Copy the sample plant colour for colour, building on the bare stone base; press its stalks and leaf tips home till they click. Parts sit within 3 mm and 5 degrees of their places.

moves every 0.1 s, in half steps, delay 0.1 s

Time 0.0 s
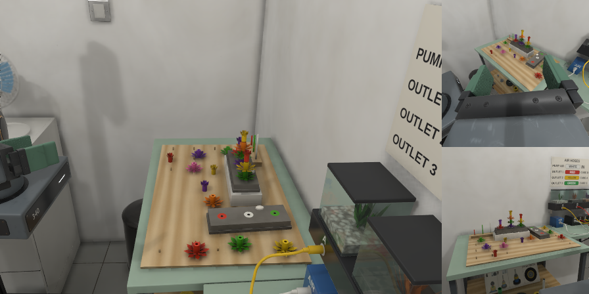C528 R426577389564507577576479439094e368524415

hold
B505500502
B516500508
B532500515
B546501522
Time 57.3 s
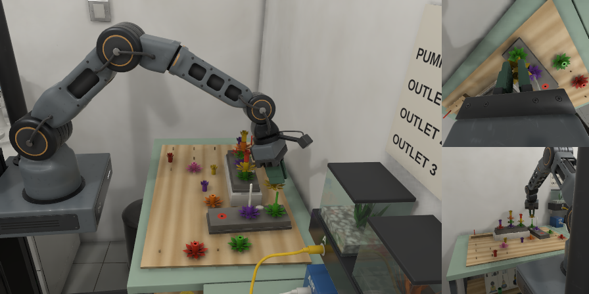C528 R546623439532593485458500409013e450542447

R509508495
R503510498
R502510499
R500512500
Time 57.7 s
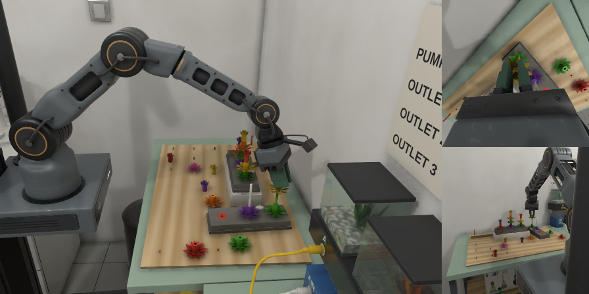C528 R547625438533593485458500409013e453545447

R498510501
hold
R500502500
hold
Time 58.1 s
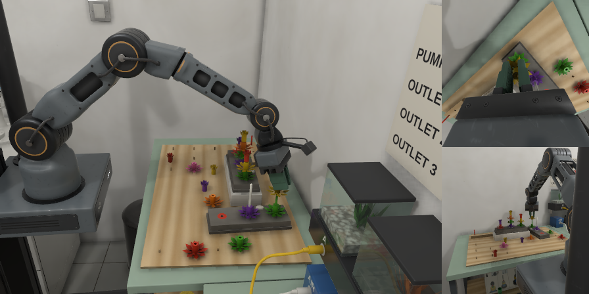C528 R547626438533593485458500409013e453545447

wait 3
R500522500
R500542500
R500548500
R500534500500500500510
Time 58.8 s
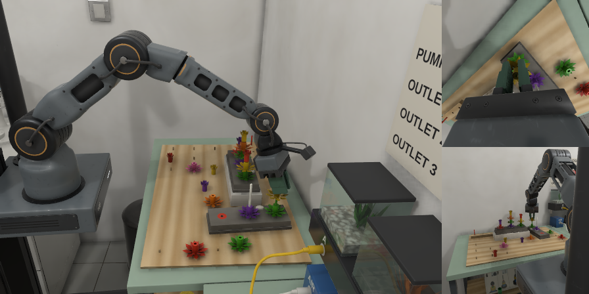C528 R547631438533593485458500409013e455547447

R500518500
hold
hold
hold
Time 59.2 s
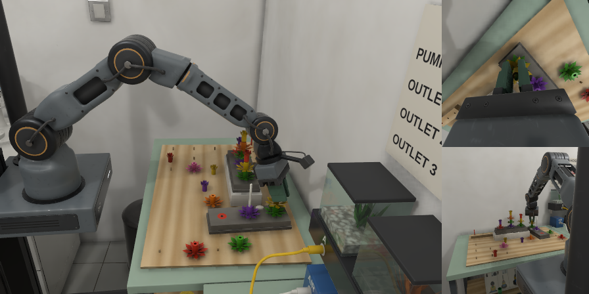C528 R547635438533593485458500409016e456549447

hold
hold
hold
R498482501
R493462504500500500521
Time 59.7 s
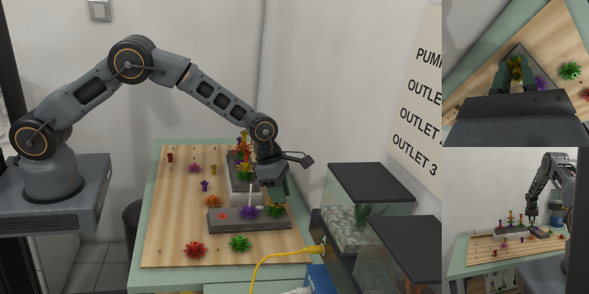C528 R547635438533593485458500409023e456549447

R473442514
R449434524
R426434532501498502500
R418440538501496502500
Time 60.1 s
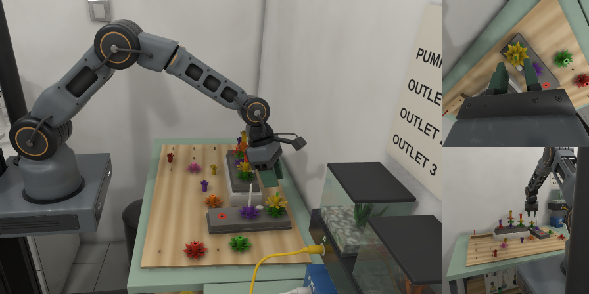C528 R540623442533593485458500409036e449541448

R412448543501496502500
R409458550501494502500
R408470557502492503500
R410480563502488503500
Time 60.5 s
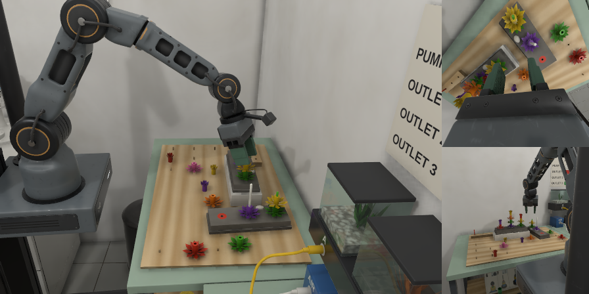C528 R522613451533593487462500408044e432528451

R412488567499486503500
R411496569499486503500
R411502574501482502500
R414506575502480503500
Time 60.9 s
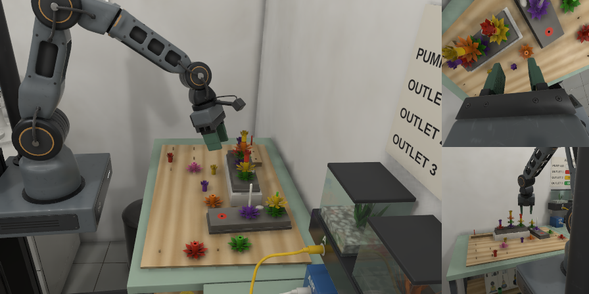C528 R503610465533594490471500404044e416522453

R417510575500478504500
R418516577499478503500
R419522579501476502500
R422526579502474503500
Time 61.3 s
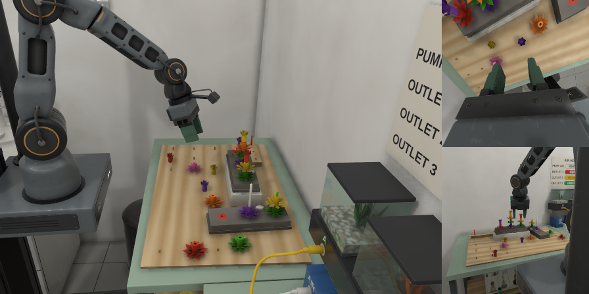C528 R485613481533594495486500401044e406519453

R429536580502472503500
R436546580501472502500
R447560578501474502500
R457572577501478502500
